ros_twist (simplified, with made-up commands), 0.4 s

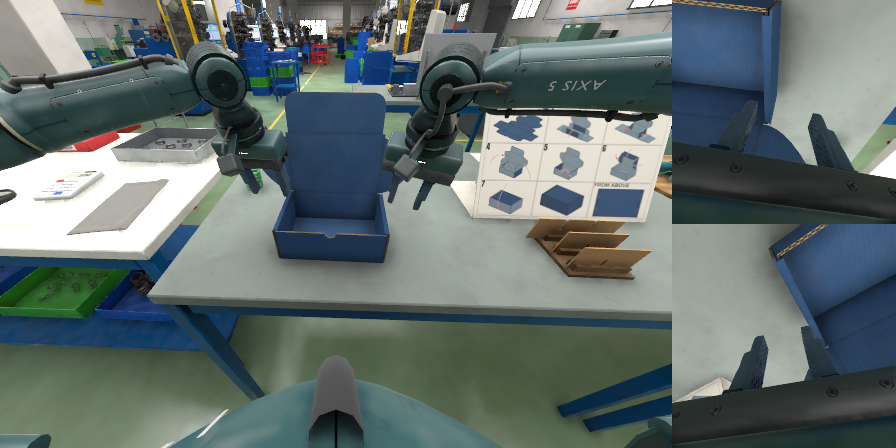R 476 -133 118, 23 2 -97, 33 94 10, 39. L 513 135 120, 26 -9 -96, 20 98 -3, 58. Base. Head 0 40. Camera 114 0 362, 76 0 -65, 0 -100 0

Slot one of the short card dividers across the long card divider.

right_twist: {linear: {x: -0.001, y: -0.015, z: 0.000}, angular: {x: 0.00, y: 0.01, z: -0.05}}
right_gripper: {position: 0.026}
left_twist: {linear: {x: 0.000, y: 0.009, z: 0.002}, angular: {x: 0.00, y: 0.00, z: 0.03}}
left_gripper: {position: 0.058}
cmd_vel: {linear: {x: 0.000, y: 0.000}, angular: {z: 0.000}}
head: {pan: 0.00, tilt: 0.00}
